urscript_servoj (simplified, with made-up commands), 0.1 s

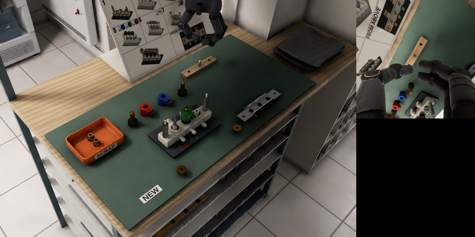R joints 121 27 -132 86 -69 28 -58, 877 -266 127, -2 -4 -100, -93 -36 3, 10, tips 0 -17 158, 15 15 160, -15 15 159. Torso joints 606. Base. Camera 297 534 785, 44 -54 -72, -75 -66 4
servoj([2.1096, 0.4799, -2.2977, 1.4951, -1.1995, 0.4914, -1.0193])
rq_move(239)
set_thumb([0.000, -0.017, 0.158])
set_index([0.015, 0.015, 0.160])
set_middle([-0.015, 0.015, 0.159])
set_torso([0.606])
set_base([0.000, 0.000, 0.0000])

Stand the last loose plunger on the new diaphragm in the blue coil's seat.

servoj([2.0421, 0.4961, -2.2636, 1.4990, -1.1946, 0.4241, -1.0344])
rq_move(240)
set_thumb([0.000, -0.017, 0.159])
set_index([0.015, 0.015, 0.161])
set_middle([-0.015, 0.016, 0.160])
set_base([0.000, 0.000, 0.0001])
